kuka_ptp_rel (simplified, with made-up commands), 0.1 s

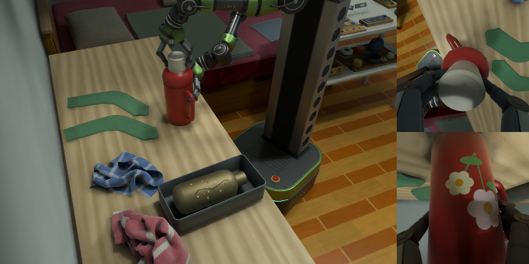R joints -22 -3 64 -84 -50 -1, 565 -145 118, 85 15 -50, -17 99 0, 106, tips 0 -60 146, 12 63 147, -12 63 147. L joints -36 30 65 7 -63 167, 570 -146 267, -7 9 -99, 67 -74 -12, 57, tips 0 38 145, 12 -36 145, -12 -35 145. Torso joints 823. Base. Camera 1317 730 959, -52 -53 -67, -72 70 0

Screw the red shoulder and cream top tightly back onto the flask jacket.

R: GRIP(91.0)
L: PTP_REL {A1 0.20, A2 -0.11, A3 0.12, A4 1.85, A5 -0.19, A6 -3.29}
L: GRIP(42.0)
